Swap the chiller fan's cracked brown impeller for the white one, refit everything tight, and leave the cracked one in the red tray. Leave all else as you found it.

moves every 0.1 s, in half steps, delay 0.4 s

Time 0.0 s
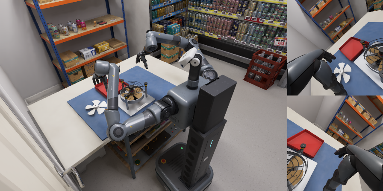C540 R489668542499600500443500582096t517487622i529606624m506607625r482607621e582644558 L425666476500600501557500418096t517513622i529394623m506393625r482393621e456679390

hold
R500498500 L500498500
R500492500e500492500 L500492500e500492500
R500484500e500484500 L500484500e500484500
R502478499e500476500 L502476499e500478500
R502472499e500470500 L502470499e500472500
R500464500e500464500 L500464500e500464500
R500456500e500460500 L500458500e500458500
R500450500e499456498 L500452500e500452500
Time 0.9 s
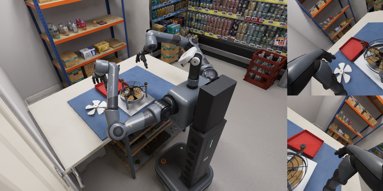C540 R489667542499600500443500582096t517487622i529606624m506607625r482607621e582642558 L425665476500600501557500418096t517513622i529394623m506393625r482393621e456677390

R500450500e499456498 L500450500e499452503
R502454499e499458498 L502454499e499456503
R500460500e500460500 L500460500e500462500
R501460502e500460500 L500460500e500460500
